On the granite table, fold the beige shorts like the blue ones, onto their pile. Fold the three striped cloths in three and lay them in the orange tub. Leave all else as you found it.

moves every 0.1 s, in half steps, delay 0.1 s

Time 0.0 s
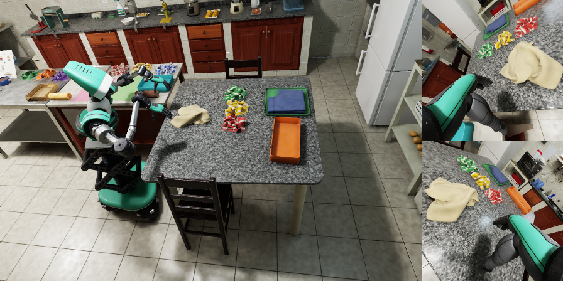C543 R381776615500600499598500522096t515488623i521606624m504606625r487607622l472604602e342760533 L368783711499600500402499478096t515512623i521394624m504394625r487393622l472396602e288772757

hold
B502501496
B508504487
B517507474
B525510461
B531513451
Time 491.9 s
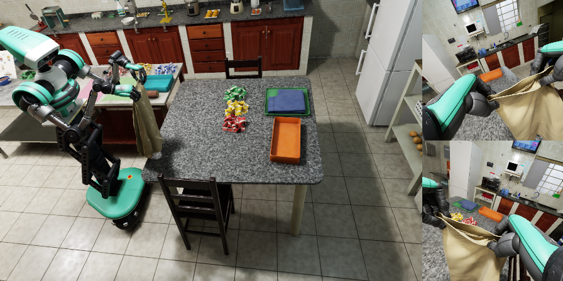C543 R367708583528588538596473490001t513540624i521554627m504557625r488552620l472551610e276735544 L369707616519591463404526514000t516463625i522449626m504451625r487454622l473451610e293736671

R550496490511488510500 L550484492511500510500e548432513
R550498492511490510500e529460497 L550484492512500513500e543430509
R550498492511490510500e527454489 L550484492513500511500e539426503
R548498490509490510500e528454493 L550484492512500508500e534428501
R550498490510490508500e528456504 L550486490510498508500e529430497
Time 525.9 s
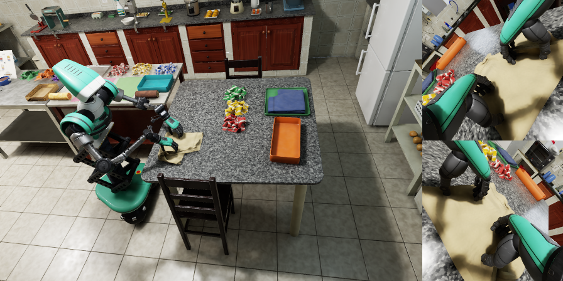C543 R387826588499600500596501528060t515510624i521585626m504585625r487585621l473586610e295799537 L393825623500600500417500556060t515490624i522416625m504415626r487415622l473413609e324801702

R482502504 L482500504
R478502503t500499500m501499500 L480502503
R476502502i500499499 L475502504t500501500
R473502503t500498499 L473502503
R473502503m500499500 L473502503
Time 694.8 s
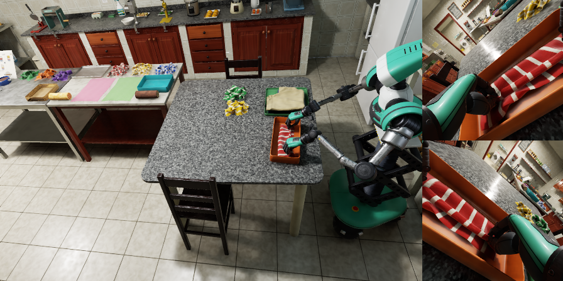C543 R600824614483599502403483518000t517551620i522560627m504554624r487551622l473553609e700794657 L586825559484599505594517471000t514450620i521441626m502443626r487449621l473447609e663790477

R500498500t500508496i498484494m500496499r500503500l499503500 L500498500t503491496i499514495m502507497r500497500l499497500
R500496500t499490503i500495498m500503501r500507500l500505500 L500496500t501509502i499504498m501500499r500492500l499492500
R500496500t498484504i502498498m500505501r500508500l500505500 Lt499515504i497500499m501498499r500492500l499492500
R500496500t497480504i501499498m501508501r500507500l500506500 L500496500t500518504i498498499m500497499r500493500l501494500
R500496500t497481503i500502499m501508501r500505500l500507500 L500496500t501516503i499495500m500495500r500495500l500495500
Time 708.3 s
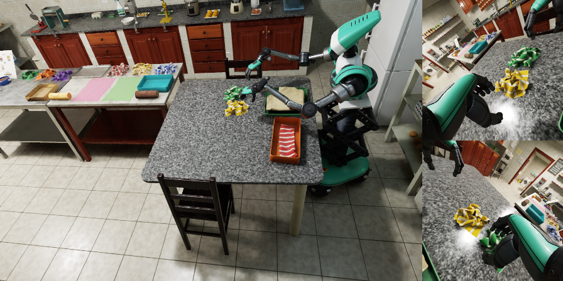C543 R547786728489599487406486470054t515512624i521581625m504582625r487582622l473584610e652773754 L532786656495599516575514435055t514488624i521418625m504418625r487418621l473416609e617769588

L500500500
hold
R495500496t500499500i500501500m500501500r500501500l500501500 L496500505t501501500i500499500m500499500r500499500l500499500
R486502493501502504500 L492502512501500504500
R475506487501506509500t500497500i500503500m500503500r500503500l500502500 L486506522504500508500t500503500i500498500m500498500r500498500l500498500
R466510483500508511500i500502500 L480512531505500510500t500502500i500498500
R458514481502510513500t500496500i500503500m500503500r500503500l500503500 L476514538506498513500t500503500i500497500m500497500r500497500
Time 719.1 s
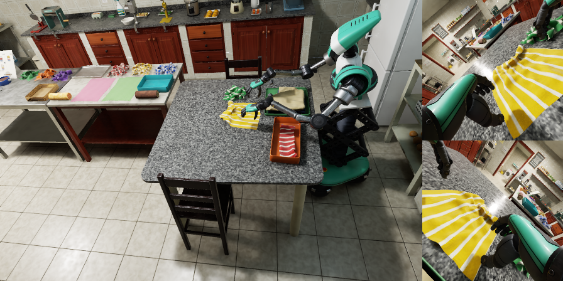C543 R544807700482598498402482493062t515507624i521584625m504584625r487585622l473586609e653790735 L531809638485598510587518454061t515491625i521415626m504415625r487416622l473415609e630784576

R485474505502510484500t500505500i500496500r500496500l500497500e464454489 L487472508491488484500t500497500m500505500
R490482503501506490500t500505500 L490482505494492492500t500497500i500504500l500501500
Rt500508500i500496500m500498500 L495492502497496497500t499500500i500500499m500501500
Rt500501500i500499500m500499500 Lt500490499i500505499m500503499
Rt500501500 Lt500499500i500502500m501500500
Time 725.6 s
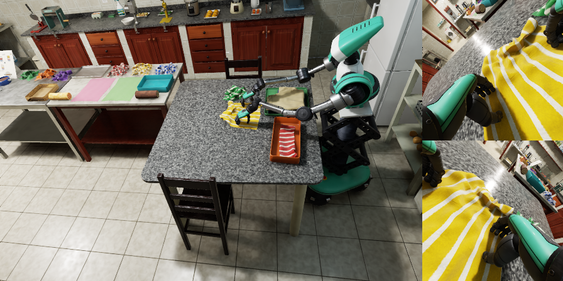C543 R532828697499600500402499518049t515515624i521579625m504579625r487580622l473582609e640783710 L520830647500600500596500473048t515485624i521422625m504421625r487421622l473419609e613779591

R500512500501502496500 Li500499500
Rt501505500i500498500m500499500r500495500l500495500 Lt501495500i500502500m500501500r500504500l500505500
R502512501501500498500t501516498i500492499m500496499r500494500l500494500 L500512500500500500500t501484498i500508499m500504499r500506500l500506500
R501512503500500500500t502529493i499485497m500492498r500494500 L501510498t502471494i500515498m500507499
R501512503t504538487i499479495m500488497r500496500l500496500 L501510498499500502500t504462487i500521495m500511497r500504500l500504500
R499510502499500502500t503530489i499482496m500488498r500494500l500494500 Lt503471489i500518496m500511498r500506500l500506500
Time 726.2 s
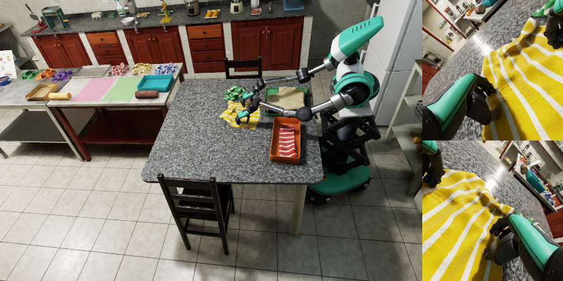C543 R532829697499600501402499519030t515528623i521571624m504575624r487574622l473576609e640783710 L521830647500600500596500473030t515472623i521429624m504425624r487426622l473424609e613779591

Rt501511497i500490499m500492500r500493500l500493500 L500508500501498503500t501489496i500510498m500509499r500508500l500508500
R504506501t499499502i500496500m500496501r500493500l500492500 Lt500499501i499505500m500504501r500506500
R504510501500500500500t499494504i501497501r500493500l500493500 Lt499509505i500499501m500499502r500501500l500501500
R502510501501500503500t499494503i500498500m500499501r500496500 L500510500499500502500t498518507i500494502m500496502r500498500l500498500
R502512501t499489504i500503502m500502502r500501500l500501500 Lt498521507i500492502m500495502l500497500
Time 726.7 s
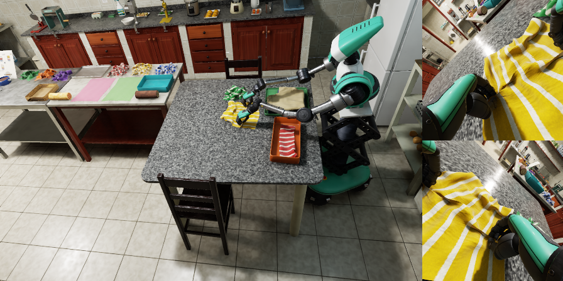C543 R532829697497600501402497518002t517545619i520560623m504563623r487564622l473566609e641784711 L520831647497600501596503473001t517454618i521440623m504436623r487434622l473432609e613781590

R502512501t499486504i500506502m500503502r500503500l500503500 L501510498499500502500t499513504i500493503m500497502r500501500l499500500
R502514501500500500500t499486504i501507502r500504500l500504500 L501512498500500500500t499511503i500495502r500501500l500501500
Rt499489503i501504501m500501501r500501500l499500500 L501514498500500500500t499505501i500499500r500505500l500505500
R501514503500502500500t499489503i501502501m500500501r500499500 L503514499500500500500t500496500i500504499m500502500r500506500l500506500
R501514503502502501500t499492503m500501501r500496500l500496500 L503514497499500502500t501486496i500510497m500505498
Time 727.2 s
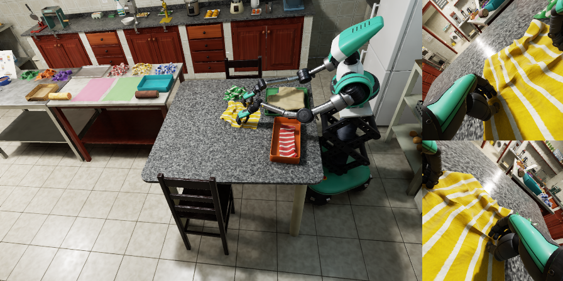C543 R532829697494600501402494518012t516537622i521564625m504565625r487566622l473568609e642785711 L520830647495600501596505473018t516466623i521433626m504433625r487433622l472431609e614781589

R502514501502500501500t500505499i499495499m500498499r500495500l500495500 L501512496501500503500t503475490i500516495m500508497
R504516501500500500500t502519493i499487496m500494497 Lt504470485i499517494m501509496l500502500
R501514503499500502500t504530485i499481493m500490496r500497500 Lm501507498r500501500
Rm500491497l500498500 L500508500499500502500t503477487i499514495r500502500l500502500
R501510503502500501500t503522488i499486494r500498500 L500510500i500515495m500505499l500502500
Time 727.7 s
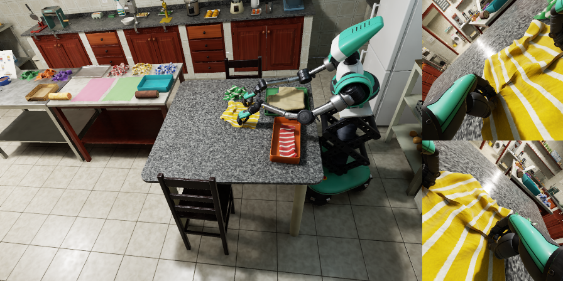C543 R532829697492600501402492519000t516545620i521559624m504561623r487561622l472562609e643786712 L520831647493600502596508473000t516454620i520441623m505441623r487439622l472437609e615783588

R504512501502500501500t503522488i499485494r500498500l500498500 L500510500499500502500t504476487i500516494m500506498r500502500l500502500
Rt503522488i499484494m501492497r500498500 L500510500501500503500i500517494r500502500l500502500
R501512503500500500500t504523488r500498500l500498500 Lt503475486m500506498r500502500l500502500
R501514503502500501500i500483493m501491497 L500512500500500500500i499518493r500502500l500502500
Rt504523487 L500512500500500500500t503475486i499519493l500502500
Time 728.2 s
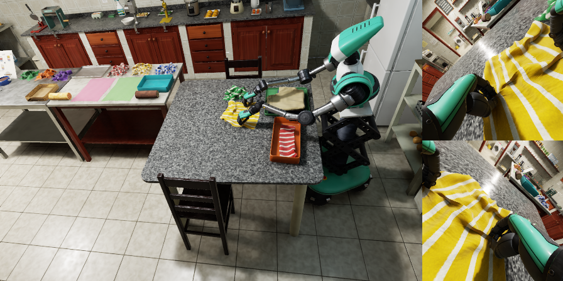C543 R532829697489599502402489518000t516546620i520560624m504560624r487558622l472560609e644787712 L520831647490599503596511473000t517453620i521440624m504444623r487442622l472440609e615784587

R501514503500502500500i500482493m500491497r500499500l500499500 Lm500505498
Rt503523487 Lr500501500l500501500
Rm500491497r500499500l500499500 Lt503475485i498520492m500505498r500501500l500501500
Rt503524487i498482493 Lm501505498l500501500
Rt503524486m501490496r500499500l500499500 Lr500501500
Ri498481493 Lt502474485
R499508502499500496500t503525486r500499500l500499500 L500506500m500505498
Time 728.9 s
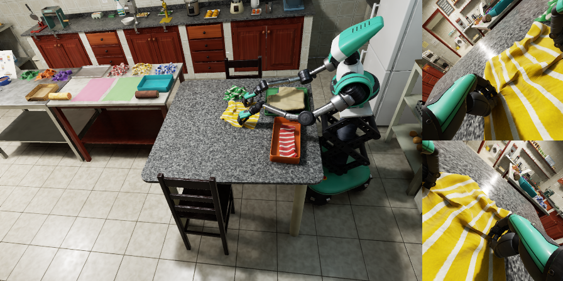C543 R532829697488599503403487519000t517547620i522559624m504560624r487556622l472558609e644787713 L520831647489599504596512473000t518453621i523440625m505445623r487445621l472443609e616784586

R499498502 L501494498497500497500
R499480504499498496500m500490496r500498500l500499500 L499478497i497521492r500501500l500501500
R499460504499498496500t503526485i498480492 L499456497m500506498
R499442502499500496500m500489496l500499500 L501442498499500497500t502475485
R500440500499500496500 L501440498i497522491r500501500l500501500
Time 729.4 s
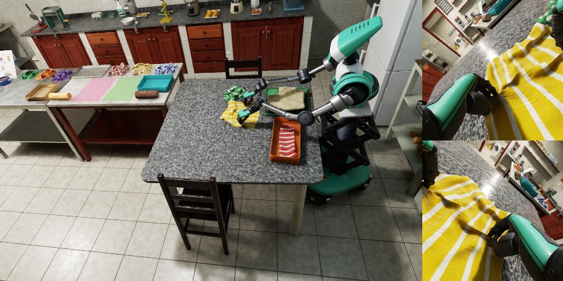C543 R532825698490600502402490518000t517546621i522559625m504559625r487554622l472557609e643786713 L520827647490599502596510473000t518451620i523440625m504445623r487446621l473444609e615783586

R500442500 L500442500499500497500t502474485m501506497
R499444502499498497500t503527484i498480491r500499500l500499500 L500444500499500497500t502475485r500501500l500501500
R499446504 L501442498i489517493m501507497r500501500l500502500
R499444502 L501442498499498497500
R500444500501498498500 L501442498i491518492l500501500
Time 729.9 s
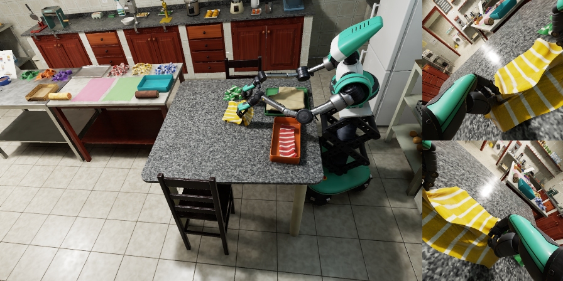C543 R532810698493600501402493518000t517546621i522559625m504559625r487553622l472555609e640781714 L520812646492600502596508473000t517448620i529443625m504445624r487447621l473445609e612779585

R500442500 L503442499i497523490
R500444500499500497500 L503444499499500497500
R500444500499500497500m500489495 L503444499
R500442500 L504442499i490518492m500509496r500501500
R503444499501498498500 L507442498501500498500t502477486i489517492
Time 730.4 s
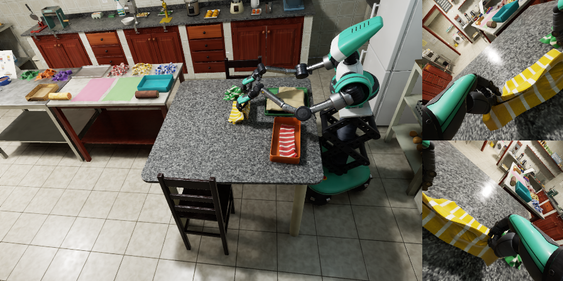C543 R532796698494600501402494517000t517546621i522559625m504559625r487553622l472555609e637775715 L520797646494600501596506474000t518447619i531445625m505444625r487447621l473446609e609773586

R507442498 L510442497
R511444498 L514446496i493519491e492478493
R513444498 L516446497i497523490e493478491
R516446497 L518446496m502510495l500501500
R520446497 L521446495
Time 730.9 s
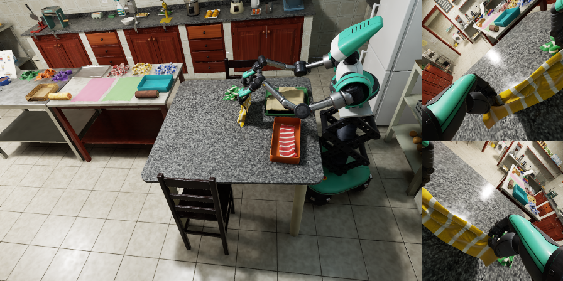C543 R534781698495600501401495516000t517546621i522559625m503558625r487553622l472555609e634769715 L523782645494600501596506474000t514446619i519440626m503443625r487448621l473446609e607768585

R523448495499498497500e496480511 L522448493499500497500
R523446495 L524448494
R523448495 L525448496
R525448494 L525450494
R527450495 L527450495
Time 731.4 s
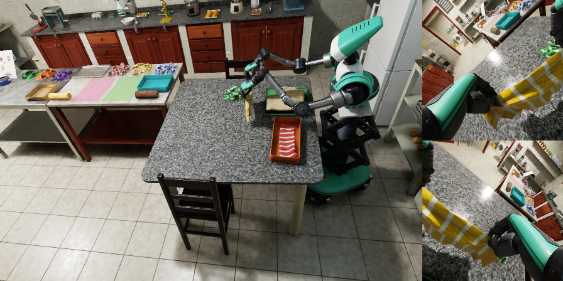C543 R539768697496600500401496515000t517546621i522559625m503558625r487553622l472555609e633765717 L529769644495600500597505475000t515446619i520440626m503443625r487448621l473447609e606763584

R525454496 L525456494
R520464497501498498500 L521468495
R513478498 L512478496
hold
hold
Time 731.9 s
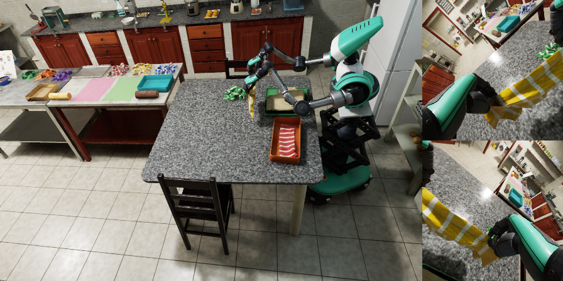C543 R545758696496600501401496515000t517546621i522559625m503558625r487553622l472555609e633762718 L534760643495600501597505474000t515446619i520440626m503443625r487448621l473447609e605761584

hold
R500498500 L502500501
hold
hold
hold
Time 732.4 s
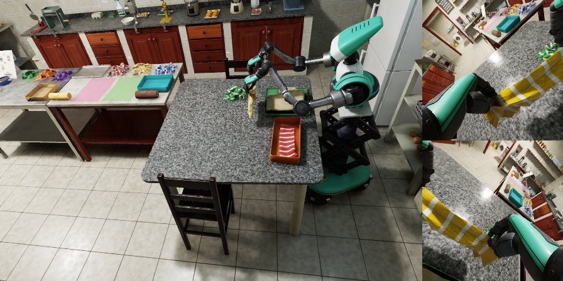C543 R545757696497600501401497515000t517546621i522559625m503558625r487553622l472555609e633761718 L534759643496600500597504474000t515446619i520440626m503443625r487448621l473447609e605761584

hold
hold
hold
hold
hold
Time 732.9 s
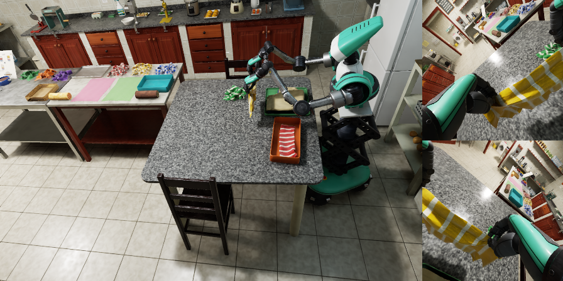C543 R545757696497600501401497515000t517546621i522559625m503558625r487553622l472555609e633761718 L534759643496600500597504474000t515446619i520440626m503443625r487448621l473447609e605761584

hold
hold
hold
hold
hold
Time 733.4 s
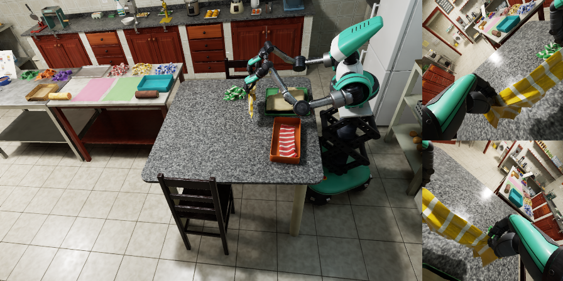C543 R545757696497600501401497515000t517546621i522559625m503558625r487553622l472555609e633761718 L534759643496600500597504474000t515446619i520440626m503443625r487448621l473447609e605761584

hold
B499501500
B496505500
B492511499
B487518499
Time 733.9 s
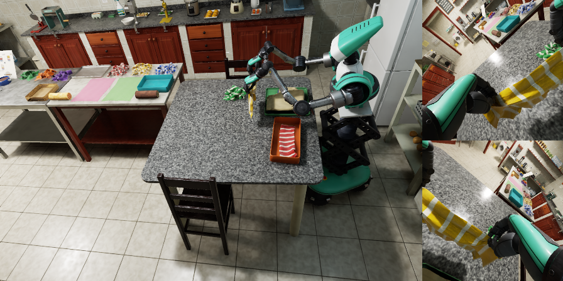C543 R545758695497600501401497515000t517546621i522559625m503558625r487553622l472555609e633761717 L534759642496600500597504474000t515446619i520440626m503443625r487448621l473447609e605761583

B483524499
B479530499
B476534499
B472538498
B470542498
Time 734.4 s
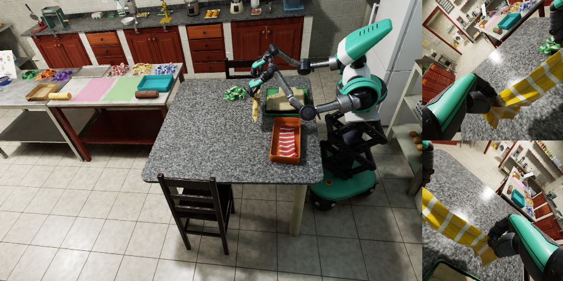C543 R551757683497600501401497515000t517546621i522559625m503558625r487553622l472555609e640761703 L540759630496600500597504474000t515446619i520440626m503443625r487448621l473447609e611761569

B468545498
B467547498
B465548498
B465548498
B466547498
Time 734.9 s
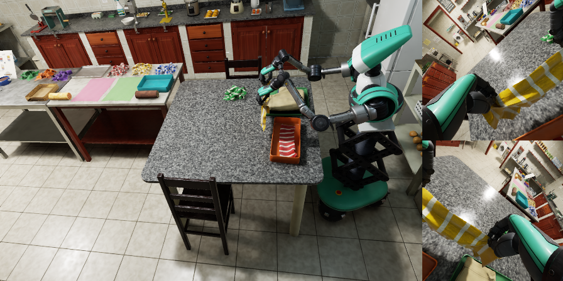C543 R563757656497600501401497516000t517546621i522559625m503558625r487553622l472555609e652761677 L552759603496600500596504473000t515446619i520440626m503443625r487448621l473447609e622761543

B468545498
B470542498
B472539498
B475535499
B479530499
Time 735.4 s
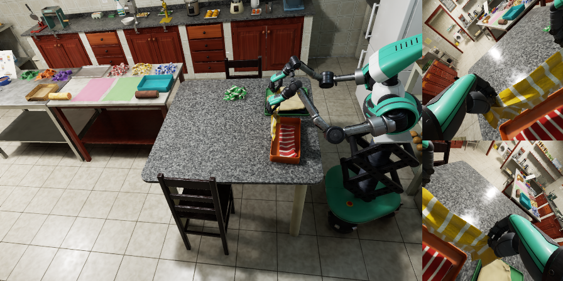C543 R574757633497600501401497516000t517546621i522559625m503558625r487553622l472555609e663761652 L563759580496600501596504473000t515446619i520440626m503443625r487448621l473447609e633761518

B483524499
B487518499
B491512500
B495506500
hold
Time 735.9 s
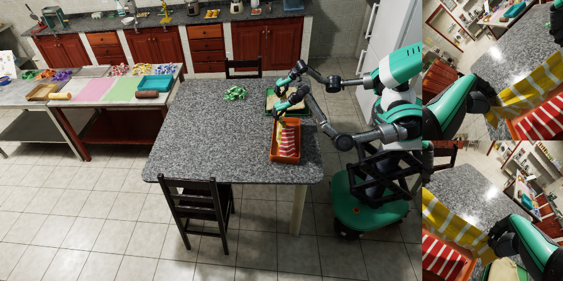C543 R581757618497600501401496517000t517546621i522559625m503558625r487553622l472555609e669761638 L569759565495600501596505472000t515446619i520440626m503443625r487448621l473447609e638761505

hold
hold
hold
hold
hold
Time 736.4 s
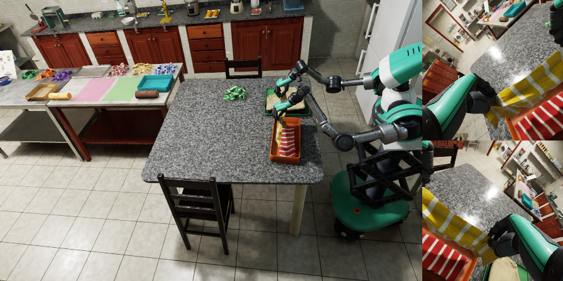C543 R581757618497600501401497517000t517546621i522559625m503558625r487553622l472555609e669761638 L569759565496600500596504472000t515446619i520440626m503443625r487448621l473447609e639761505

hold
hold
R507500498 L507500498
R517500495 L514502496
R526504492500502500500 L522504493500502500500
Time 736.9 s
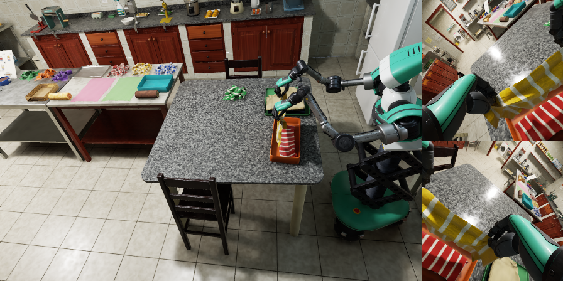C543 R581757618497600501401497517000t517546621i522559625m503558625r487553622l472555609e669762638 L570759565496600500596504472000t515446619i520440626m503443625r487448621l473447609e639761504

R531506490 L527506490
R534508489500502500500 L529510489501502498500
R536510489500502500500 L531510492
R535514491 L531514492
R533516491501502498500 L529514491501502498500
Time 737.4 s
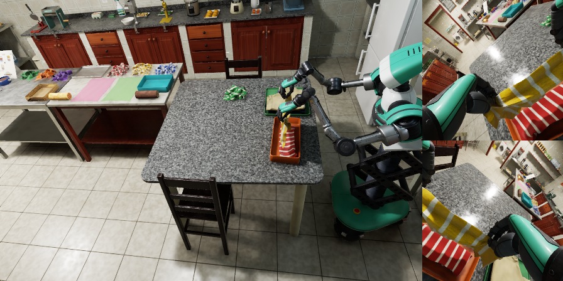C543 R589759615496600501402496518000t517546621i522559625m503558625r487553622l472555609e672767640 L576761563496600501596504471000t515446619i520440626m503443625r487448621l473447609e640765501

R531516490 L529518491
R531518492499502497500 L529518491499502497500
R530522494 L528522493
R526522492499500497500 L525524494499500497500
R524526494499500496500 L524526494499500496500
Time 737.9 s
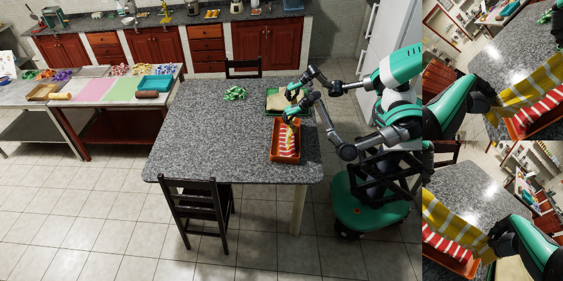C543 R597764613497600500402497520000t517546621i522559625m503558625r487553622l472555609e676773642 L584766561497600501595503470000t515446619i520440626m503443625r487448621l473447609e643771497

R521526495 L522526493
R517524495499500496500 L517522495499500497500
R514516496 L511516498499500497500
R507508498 L507510498
R502502501
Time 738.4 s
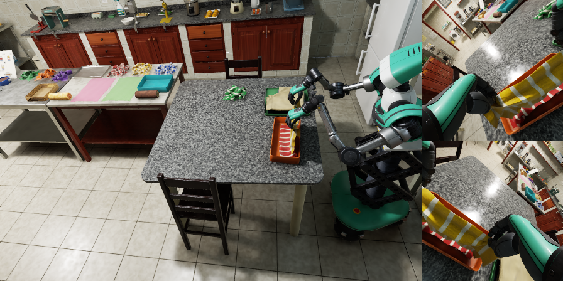C543 R602770611500600500402500520000t517546621i522559625m503558625r487553622l472555609e679778643 L589772560499600500596501470000t515446619i520440626m503443625r487448621l473447609e645776494

hold
hold
hold
hold
L500498500
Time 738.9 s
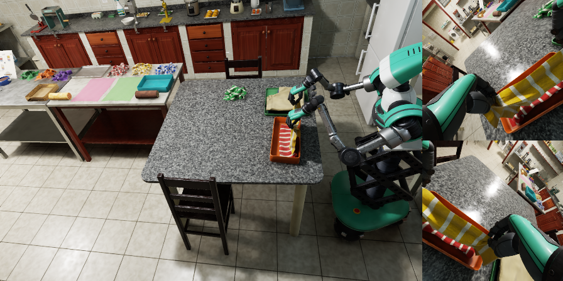C543 R602771612500600500402500520000t517546621i522559625m503558625r487553622l472555609e679778643 L589773560500600500595500470000t515446619i520440626m503443625r487448621l473447609e645776494

L499498502
hold
L502498501
hold
hold
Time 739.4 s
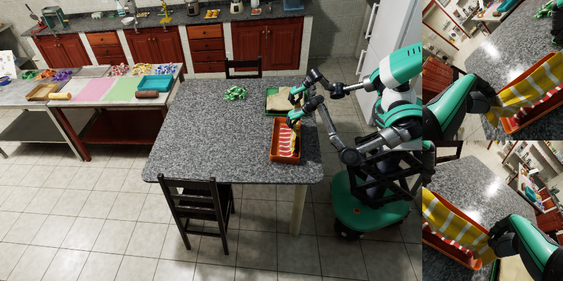C543 R602771612500600500402500520000t517546621i522559625m503558625r487553622l472555609e679778643 L589772560500600500595500470000t515446619i520440626m503443625r487448621l473447609e645776494

hold
hold
hold
hold
hold
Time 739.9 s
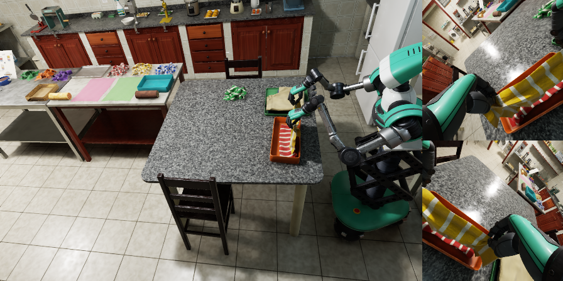C543 R602771612500600500402500520000t517546621i522559625m503558625r487553622l472555609e679778643 L589772560500600500595500470000t515446619i520440626m503443625r487448621l473447609e645776494

hold
hold
hold
hold
hold
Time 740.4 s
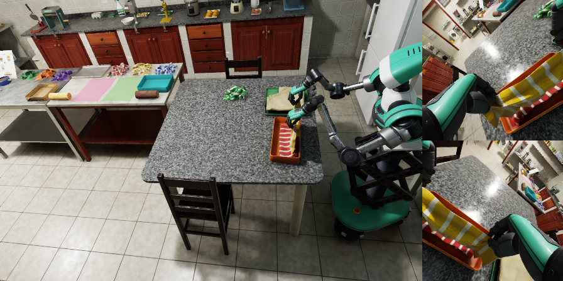C543 R602771612500600500402500520000t517546621i522559625m503558625r487553622l472555609e679778643 L589772560500600500595500470000t515446619i520440626m503443625r487448621l473447609e645776494

hold
hold
hold
hold
hold
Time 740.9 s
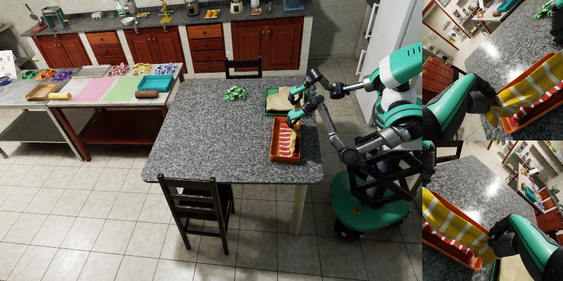C543 R602771612500600500402500520000t517546621i522559625m503558625r487553622l472555609e679778643 L589772560500600500595500470000t515446619i520440626m503443625r487448621l473447609e645776494

hold
R506504496500498500500 L506504496500504500500
R512512491500496500500 L511510493500506500500
R517520487500492500500 L519520490500508500500
R518526485500488500500 L521528488498510499500
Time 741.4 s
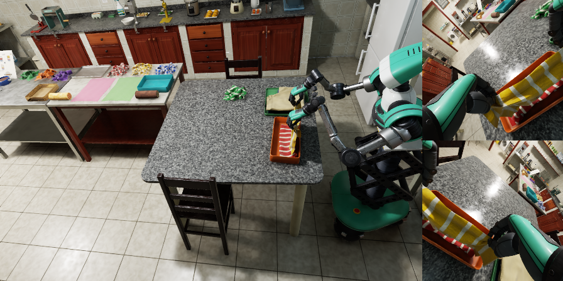C543 R604772611500600500402500518000t517546621i522559625m503558625r487553622l472555609e680779643 L591774559500600500595500468000t515446619i520440626m503443625r487448621l473447609e646777493

R515534488500484500500 L518536492498514499500
R509538493500482500500 L511538498500518500500i499524489
R501536496500482500500 L502536501500518500500
R492532499500484500500 L492530504500516500500
R479522505 L478522507500510500500i494523490
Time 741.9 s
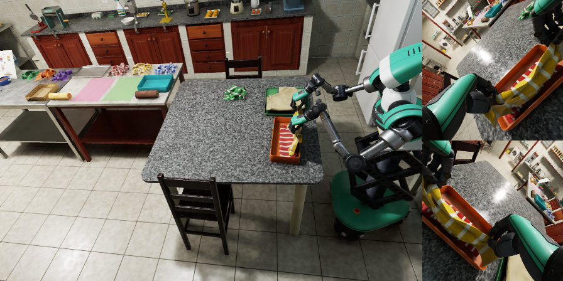C543 R606780608500600500400500505000t517546621i522559625m503558625r487553622l472555609e685785645 L594782558500600500590500456000t517446619i526441626m504443625r487448621l473447609e650782487

R467514509 L467514509i493522490
R461508509 L461508509
R461508509 L461508509
R463512508 L464512511m501511495
R465516509499500502500 L467516509
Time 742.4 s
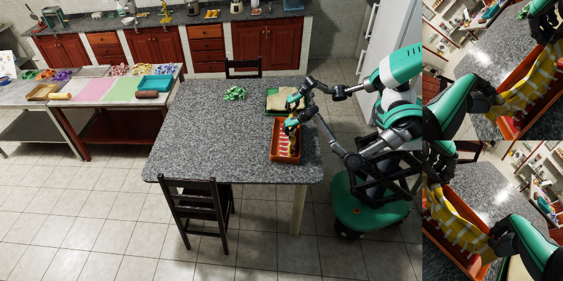C543 R597785610500600500400500501000t517546621i522559625m503558625r487553622l472555609e684784644 L585786560500600499588499452000t516446619i523440626m504443625r487448621l473447609e649781490

R469522508 L468520508
R471524509 L469524508
R472526507 L472528507
R472528507 L472528507
R472528507 L472528507
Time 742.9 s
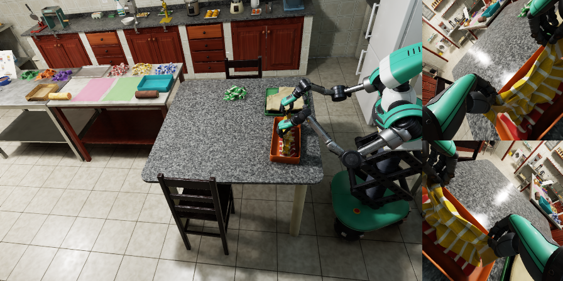C543 R589791612500600500400500501000t517546621i522559625m503558625r487553622l472555609e682783642 L577793562500600499588500453000t515446619i523440626m503443625r487448621l473447609e648781493

R472528507 L472528507
R472528507 L472528507
R473528505 L472528507
R475528506 L474528508
R476530506 L475530506
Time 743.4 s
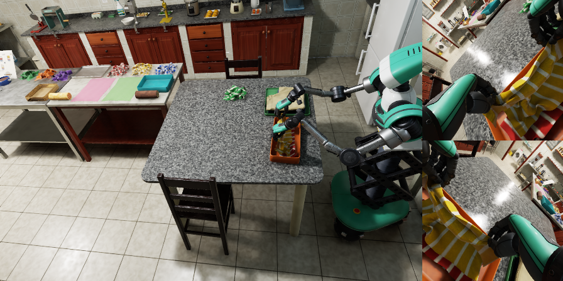C543 R582799614500600500400500501000t517546621i522559625m503558625r487553622l472555609e680783639 L569800564500600499588500453000t515446619i523440626m503443625r487448621l473447609e647780497

R476532506 L477532505
R479532505 L479532505
R484528503 L483528505
R490520503 L489520502
R496510501
